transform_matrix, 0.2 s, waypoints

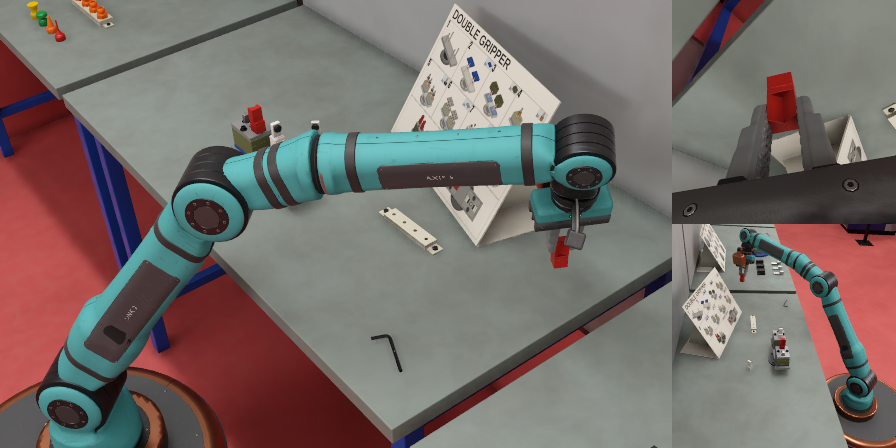R 721 -581 149, 15 26 -95, -87 50 -1, 21. Base. Camera -162 -1376 1119, 41 67 -62, 82 -57 -8
matrix: -0.471 -0.869 0.154 0.721 -0.830 0.495 0.256 -0.581 -0.298 -0.007 -0.954 0.149; gripper: 0.021
base: 0.000 0.000 0.000

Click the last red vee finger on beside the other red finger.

matrix: -0.376 -0.919 0.114 0.683 -0.878 0.393 0.273 -0.522 -0.296 0.002 -0.955 0.177; gripper: 0.000
